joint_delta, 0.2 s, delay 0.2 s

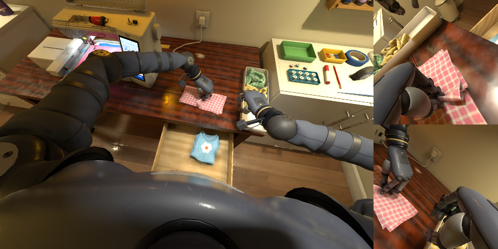R joints 57 65 -89 136 -2 -57 81, 463 -161 327, 38 11 -92, 88 27 39, 24, tips 15 27 125, 21 66 125, 4 66 125, -12 67 122, -27 69 109. L joints 74 19 -100 66 119 -50 -69, 547 1 222, 0 0 -100, 17 99 0, 0, tips 13 -38 125, 22 -51 126, 1 -51 126, -12 -47 121, -28 -50 110. Torso joints 658. Base. Camera 109 11 802, 41 8 -91, 19 -98 0

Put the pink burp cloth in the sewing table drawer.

R500500500500500500500501t500500500i500500500 L524513507531495487529501t507458478i496524488m503512494r500500500l500500500 B500500500
